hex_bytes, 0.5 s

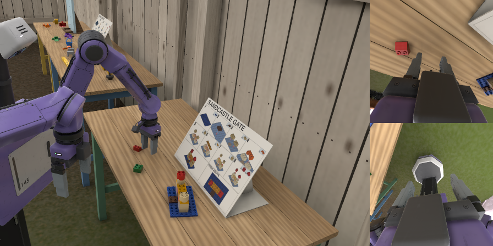R -254 541 689, 0 100 0, -28 0 -96, 94. L -109 765 1213, 0 100 0, 72 -1 -69, 48. Base. Camera 1551, 3 46 89, 100 -6 0

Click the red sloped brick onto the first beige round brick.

8008008008008008000008464DD7F88068036017DE800800800
